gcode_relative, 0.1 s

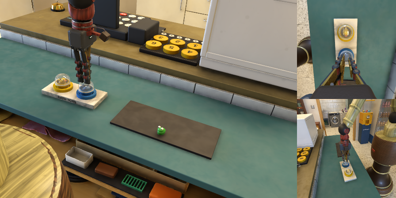R 583 155 92, 2 0 -100, 100 10 2, 13. Camera -111 -365 568, 78 31 -55, 42 -91 8

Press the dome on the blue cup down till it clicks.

G91 G1 X-0.3 Y-0.1 Z-1.8 A0.0 B0.0 C0.0 S13.4
